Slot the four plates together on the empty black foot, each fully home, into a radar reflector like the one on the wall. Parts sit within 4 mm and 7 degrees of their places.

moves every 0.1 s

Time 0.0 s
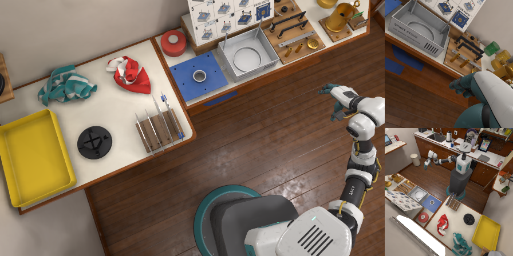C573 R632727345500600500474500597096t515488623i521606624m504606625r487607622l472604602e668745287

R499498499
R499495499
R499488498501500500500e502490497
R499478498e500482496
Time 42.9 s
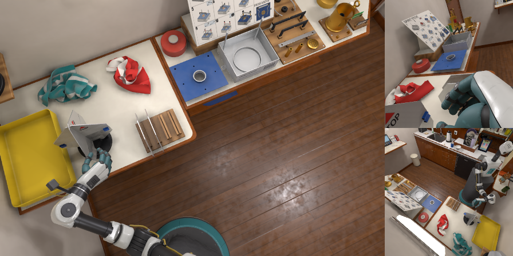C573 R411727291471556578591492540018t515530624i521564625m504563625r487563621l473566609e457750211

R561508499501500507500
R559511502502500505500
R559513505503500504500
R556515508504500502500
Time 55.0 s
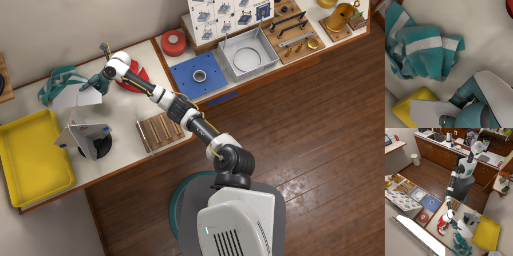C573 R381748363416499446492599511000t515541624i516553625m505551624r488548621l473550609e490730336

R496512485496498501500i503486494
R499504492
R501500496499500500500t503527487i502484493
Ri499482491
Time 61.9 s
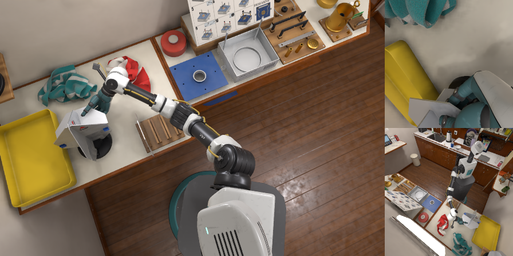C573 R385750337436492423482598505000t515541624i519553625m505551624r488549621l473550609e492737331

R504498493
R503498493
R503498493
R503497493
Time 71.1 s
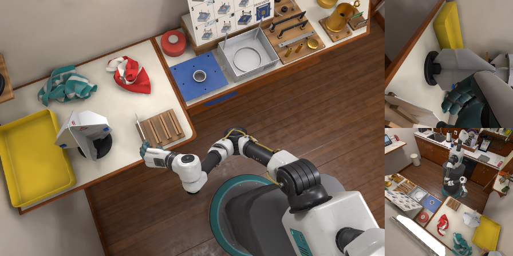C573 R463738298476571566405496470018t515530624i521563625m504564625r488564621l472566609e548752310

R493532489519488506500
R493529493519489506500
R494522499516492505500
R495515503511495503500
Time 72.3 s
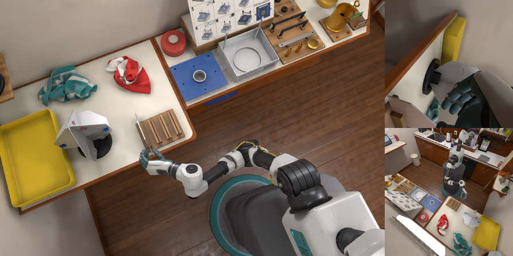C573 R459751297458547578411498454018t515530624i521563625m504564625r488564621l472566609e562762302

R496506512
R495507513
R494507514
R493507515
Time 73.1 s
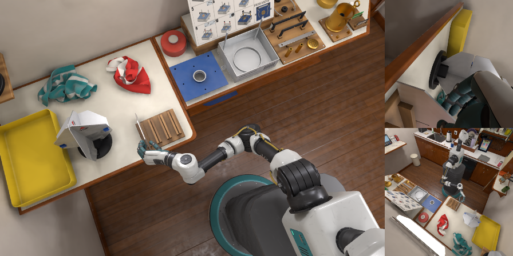C573 R454757308458547578411498454011t515534624i521560626m504561625r488560622l472562609e563753316

Rt500504500i500494500m500496500r500495500l500495500
R500499500t499504500i500494500m500496500r500495500l500495500
Rt499504500i500494500m500495500r500495500l500495500
Rt500504500m500495500r500495500l500495500
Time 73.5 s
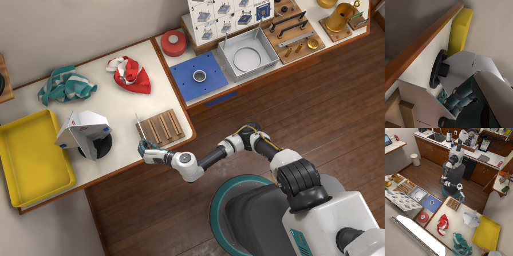C573 R453758309458547578411498454002t515538625i521554626m504556625r488554622l472556609e562753317

Rt500500499i500498499m500495500
Rt501506498i500494498m500500499r500494500l500494500
Rt502519493i499489496m500498498
Rt503529487i498484493m501495497r500496498
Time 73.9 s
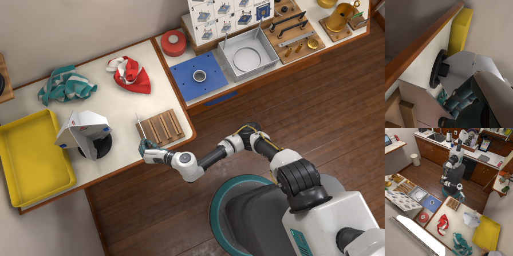C573 R453758309458547578411498454000t515538624i521552626m504553624r487550623l472550609e562753317

Rt504532485i498482492m501494497r501494497
Rr501493497
hold
Rr502493497
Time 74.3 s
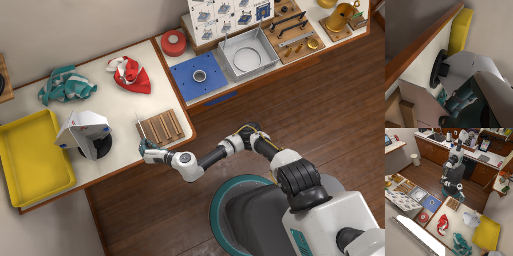C573 R453758309458547578412498453000t516540624i521551626m505552624r487550623l472549609e562752318

Rt503530485
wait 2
R501492499
R501485499
R500477499
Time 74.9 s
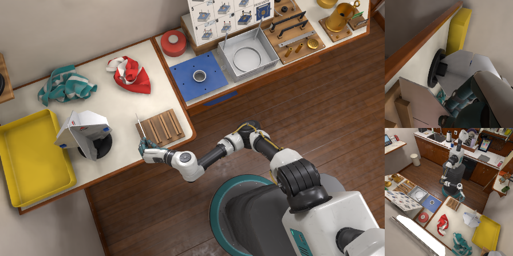C573 R454756309458547578412498453000t516540624i521551626m505552624r487550623l472549609e562751319

R500475499501500500500
R500476498503500500500
R501478497507499500500
R501483494513497499500
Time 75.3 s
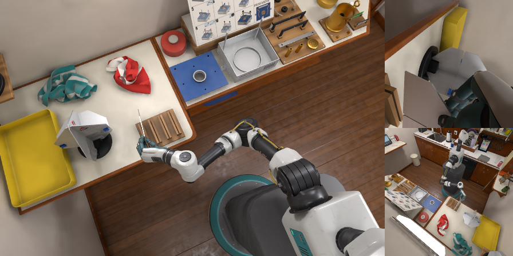C573 R453747309458545579412500453000t517540624i521552626m505551624r488549622l472549609e558749321

R502486492519495498500
R502488489524493497500
R502487486528493497500t500529486r501494497
R501487482530493497500
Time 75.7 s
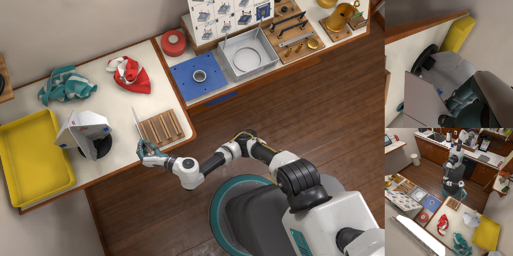C573 R454741305451518586417520448000t517540624i521552626m505551624r488548622l472549609e559756311

R500488480530493496500
R498488478530492495500
R497489477529492495500
R495491476529493494500
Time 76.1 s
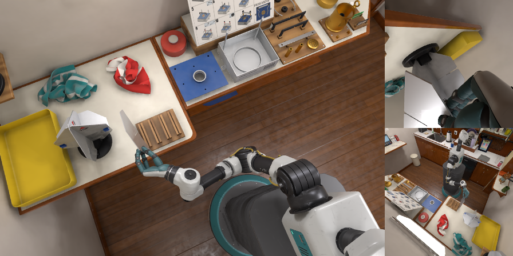C573 R453736296443488581424544453000t517540624i521552626m505551624r488548622l472549609e561764295

R493493475529493494500
R490495475529492493500
R488497474529491492500
R485500475528492491500
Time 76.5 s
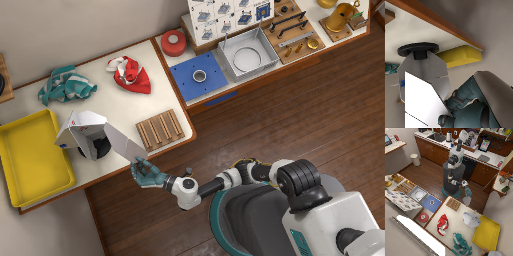C573 R448734286433465565433567467000t517540624i521553626m505551624r488548622l472549609e561767283

R482503476528492490500
R479507478527491489500t499529486i498480491m500496498
R477510480527491488500
R475514483526491488500
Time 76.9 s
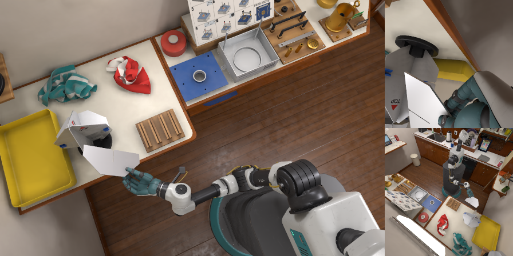C573 R440737277423456546445582485000t516540624i520553626m505551623r488547621l472549609e558768275

R473517486526492487500
R473520491525492486500
R474519494523493486500
R478518499520494487500
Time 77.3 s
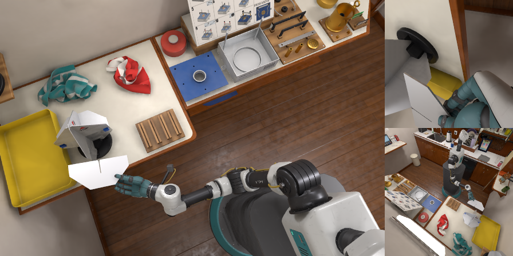C573 R428746272410460520462592512000t516540624i520552626m505551623r488547621l472549609e552766273

R482515502516496489500
R487510504511497492500
R491506504507498495500
R496501503504499497500t498529485m500497499
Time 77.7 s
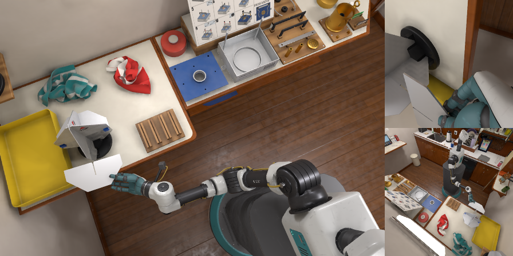C573 R422751273406467511471592525000t516540624i520552626m505550623r488546621l472549609e548764273

hold
hold
hold
hold
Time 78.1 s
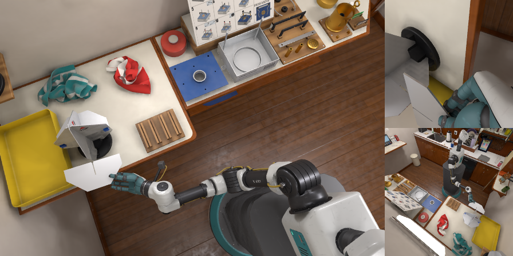C573 R422751273406468511472592525000t516540624i520552626m504550624r488546621l472549609e547764273

hold
hold
R502498500
hold
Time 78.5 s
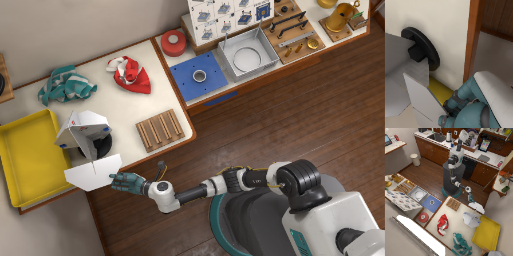C573 R422751273406468511472593525000t516540624i520552626m504550624r488546621l472549609e547764273

R502497500500500501500
hold
hold
hold
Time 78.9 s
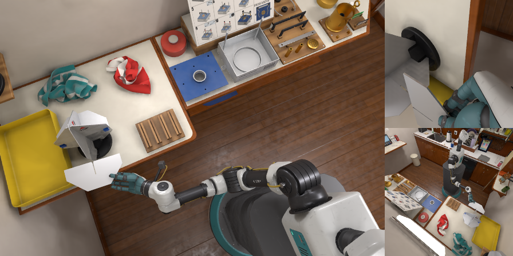C573 R422751273406468511471592525000t516540624i520552626m504550624r488546621l472549609e547764274

R501498500500500500500
R501498500500499499500
R501497500499499497500
R501497500499499496500
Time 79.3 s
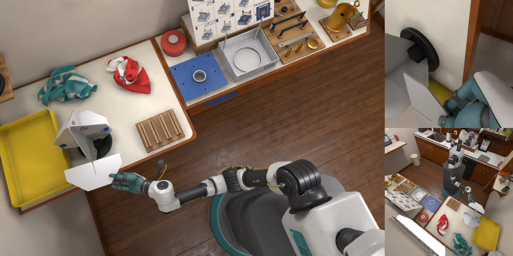C573 R422751274405470510474593524000t516540624i520552626m504550624r488546621l472549609e547764274

R501496500499499495500t497529486r500497498
R502496500499498494500
R502496499498498494500
R502496499498498494500
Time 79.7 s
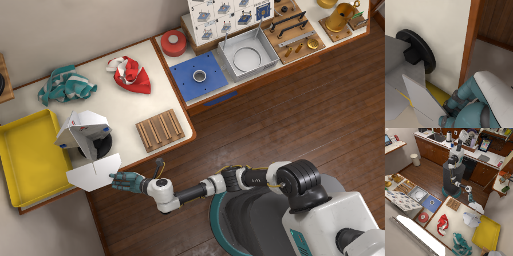C573 R422751274403478509481596522000t515540624i520552626m504551624r487547621l472549609e546763274

R501497499499499495500
R501496500499499496500
R501497500499499497500
R501497500499499498500
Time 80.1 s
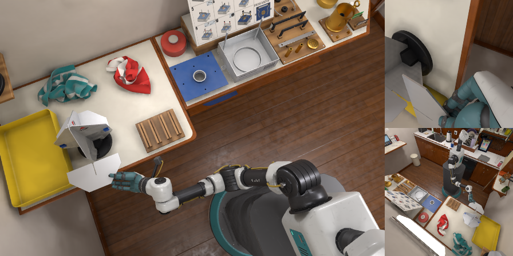C573 R422751274402484507486597520000t515540624i520552626m504551624r487547621l472549609e544762275

hold
hold
R502497499500500500500
hold
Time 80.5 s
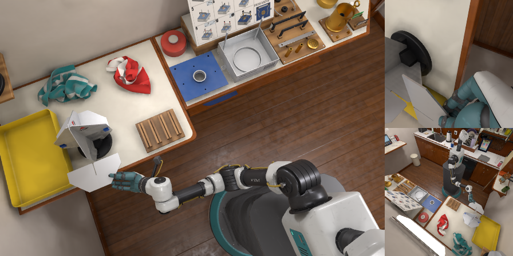C573 R422751274401485507487597520000t515540624i520552626m504551624r487547621l472549609e544762275

hold
R501498499
R501498500
R500498501500500502500
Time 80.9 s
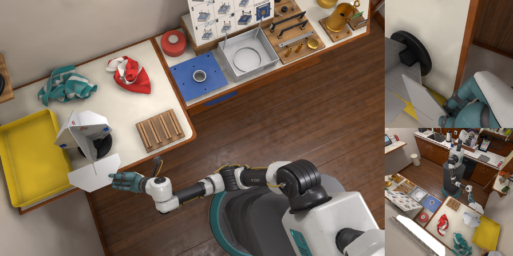C573 R422751274401485507487597520000t515540624i520552626m504551624r487547621l472549609e544762275

R500498503499500502500
R500499503499500503500
R500498503
R500498503499500502500t497530485
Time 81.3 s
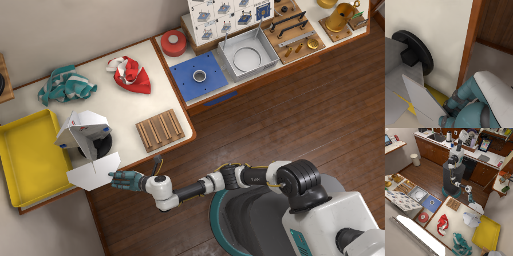C573 R422751275402482507484597519000t515540624i520552626m504551624r487547621l472549609e544762276

R498498506
R497498511
R494497516
R493497519
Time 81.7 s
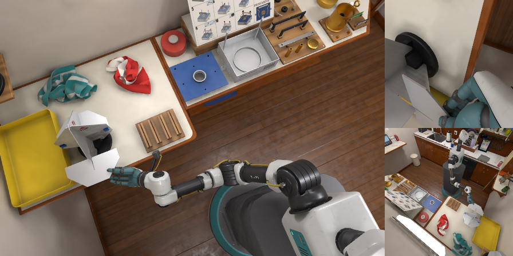C573 R420751280402482507484597518000t515540624i520552626m504551624r487547621l472549609e543761280

R493497518
R495498516
R496497512
R498497509
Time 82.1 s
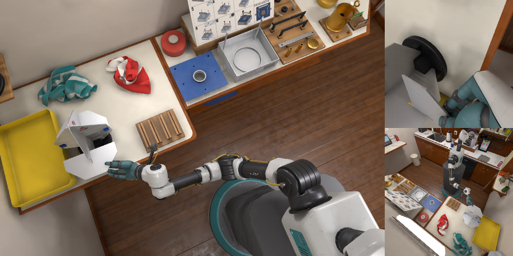C573 R417751286402482507483597518000t515540624i520552626m504551624r487547621l472549609e541759286

R499497505
hold
hold
hold
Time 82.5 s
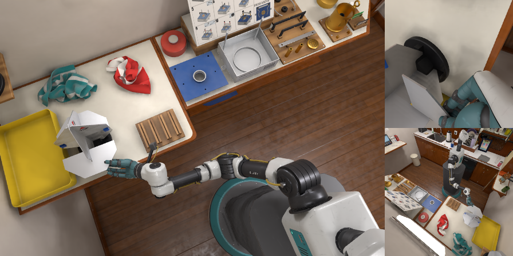C573 R416750287402482507483597518000t515540624i520552626m504551624r487547621l472549609e541758287

hold
R501498501
R500499502
R500499503
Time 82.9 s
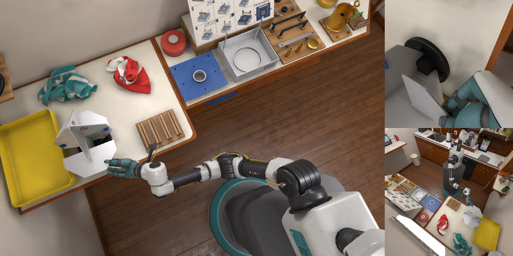C573 R416751288402482507484597518000t515540624i520552626m504551624r487547621l472549609e541758287

R500498503
R499497504
R499497505
R499497505
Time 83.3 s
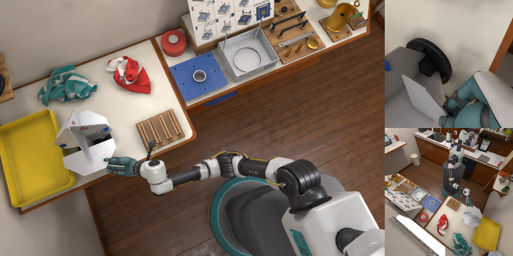C573 R415751289402482507484597518000t515540624i520552626m504551624r487547621l472549609e540758288

R499497505
R499498505
R499498505
R499498505
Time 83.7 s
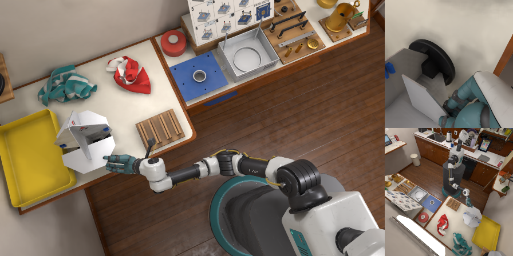C573 R415751291402482507483597518000t515540624i520552626m504551624r487547621l472549609e540757290

R499497505
R499497506t496530485r501497499
R499497506
R499498505
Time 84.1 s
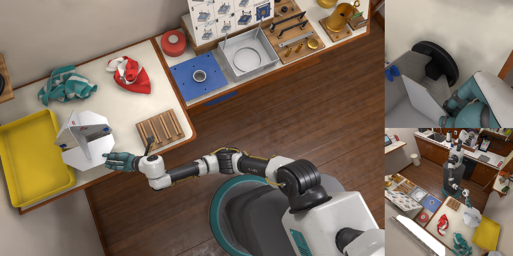C573 R414751294402482507484597518000t515540624i520552626m504551624r487547621l472549609e539756292

R499498505
R499497505
R499497505
R499497505
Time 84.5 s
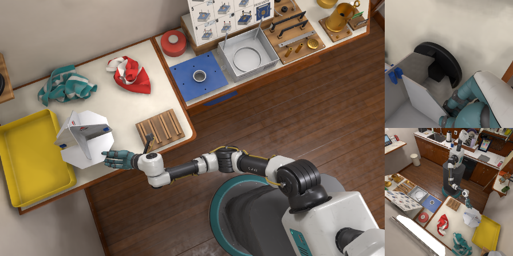C573 R412751296402482507483597518000t515540624i520552626m504551624r487547621l472549609e539755293

R499498505
R499498506
R499498505
R499497505
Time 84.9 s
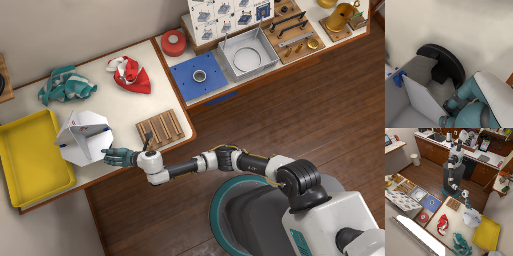C573 R411751298402482507484597518000t515540624i520552626m504551624r487547621l472549609e538754295

R498497505
R499497505
R499498505
R500498503
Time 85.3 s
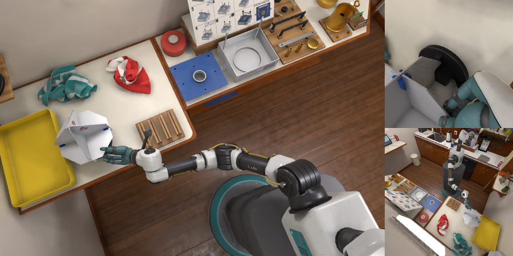C573 R410751300402482507483597518000t515540624i520552626m504551624r487547621l472549609e537753296

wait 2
R501498499500500500500t498523490i499485494m500498499r501497499
R501498500500499500500t498508497i500495498m500499499r500499500
Rt500499500i501501500m500501500r500501500l500501500
R502498500500499500500t500497500i501504500m500503500r500504500l500504500
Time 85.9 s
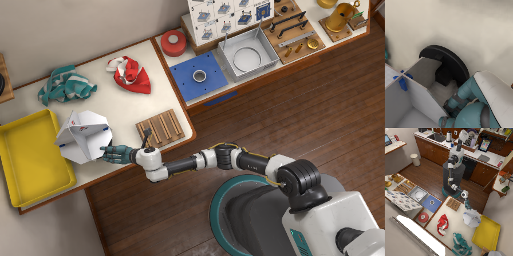C573 R410751301402482506484597518000t515538625i520553626m504551624r487548622l472549609e537753296

R502497499500499500500t500496500i500505500m500505500r499507501l499505500
R503498499t500499500i500504500m500503501r500508500l499506500
R509498498500500500500t500493500i500509500m500509501r500513500l500510500
R516498498500502500500t500482500i500520500m500515501r500522500l500520500
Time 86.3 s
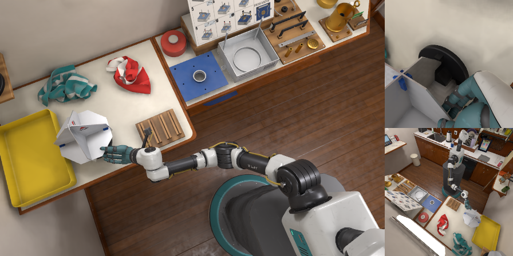C573 R411751301402482506484597517009t515534625i520560626m504557624r487557622l472557609e538753297

R525498497t500480500i501516500m500520501r501518500l499521501
R530496496i501514499m500516501l498517500
R533489495i501506499m500510500r501507500l501510499
R533480493r500505500
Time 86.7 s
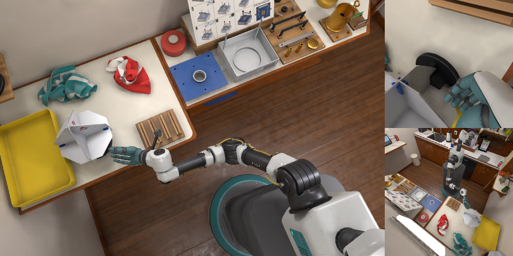C573 R422750300402483507484597518048t515515625i521579625m504578625r488576622l471580610e546755303

R531471492
R530467491
R528465491
R525467491
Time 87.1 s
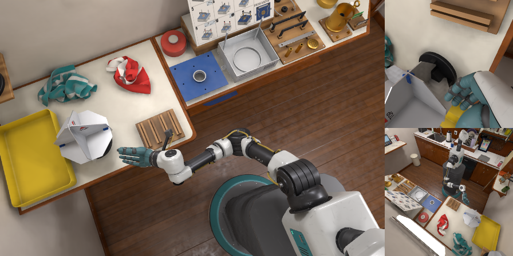C573 R433739297402483507484597518050t515514625i521579625m504579625r488580622l473582609e551752312

R519473493
R513480495
R506489497
hold
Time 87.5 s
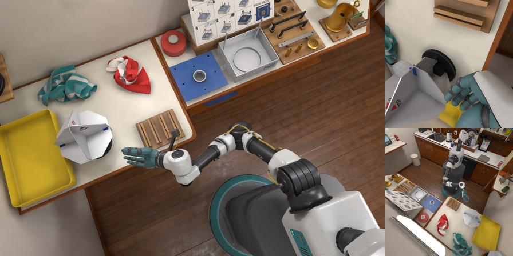C573 R439731295402482507484597518050t515514625i521579625m504579625r488580622l473582609e551749317

hold
hold
hold
hold
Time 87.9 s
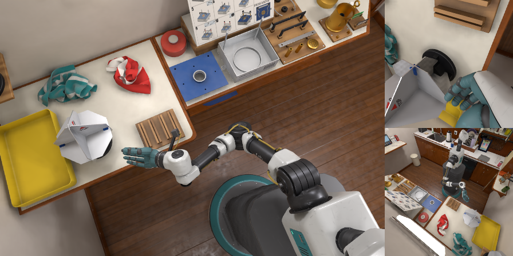C573 R439731295402482507484597518050t515514625i521579625m504580625r488580622l473582609e551749317

hold
hold
hold
hold
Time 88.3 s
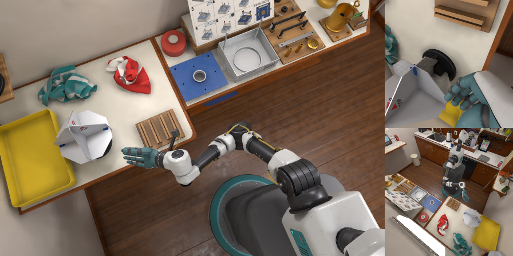C573 R439731295402482507484597518050t515514625i521579625m504580625r488580622l473582609e551749317

done
